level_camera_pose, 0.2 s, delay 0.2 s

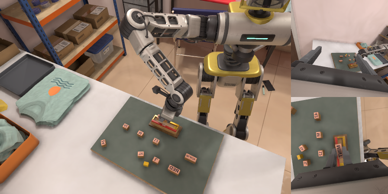R 13 724 459, -32 94 14, 39 -1 92, 19. L 458 392 365, -80 24 -55, -58 -13 80, 110. Base. Camera 831, -7 78 62, 100 8 0
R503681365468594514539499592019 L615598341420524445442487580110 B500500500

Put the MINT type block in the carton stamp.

R501684366469594518550500587000 L614598341
